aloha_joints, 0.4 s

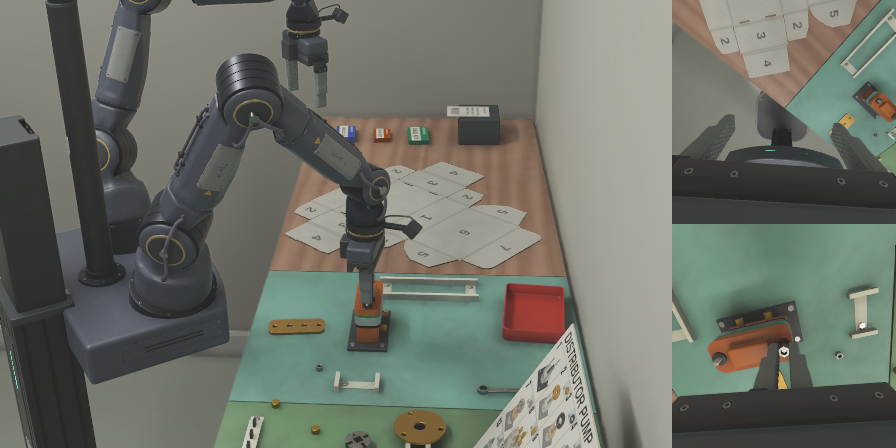R joints 39 18 23 118 -38 46 53, 364 -336 969, 0 0 -100, -68 -73 0, 11. L joints -36 28 -1 71 -16 92 36, 445 31 1232, 0 0 -100, 0 -100 0, 110. Torso joints 580. Base. Camera -436 -1711 1911, 42 79 -45, 87 -49 -3
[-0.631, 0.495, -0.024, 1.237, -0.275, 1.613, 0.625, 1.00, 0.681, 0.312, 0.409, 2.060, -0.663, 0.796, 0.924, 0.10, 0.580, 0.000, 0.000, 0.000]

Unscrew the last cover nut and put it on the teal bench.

[-0.631, 0.495, -0.024, 1.237, -0.275, 1.613, 0.625, 1.00, 0.788, 0.331, 0.538, 2.056, -0.712, 0.830, 0.046, 0.00, 0.580, 0.000, 0.000, 0.000]
